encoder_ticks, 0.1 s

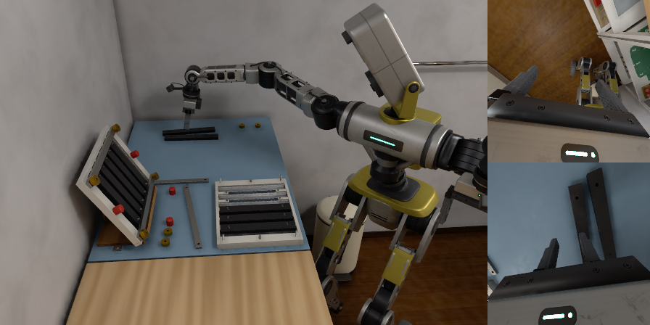R joints 61 108 -71 58 -77 77 -4, 187 -771 88, 13 -13 -98, -72 -70 0, 40. L joints 125 75 -91 124 117 -111 50, 300 300 222, 0 0 -100, -7 -100 0, 110. Torso joints 326. Base. Camera 1129 361 818, -64 -56 -53, -66 75 0
2746,3280,1238,2702,1169,2919,2003,40,3471,2899,1016,3455,3382,780,2619,110,326,0,0,2048

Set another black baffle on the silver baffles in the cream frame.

2732,3215,1280,2541,1154,2947,1904,40,3471,2899,1015,3455,3382,780,2619,110,326,0,0,2048
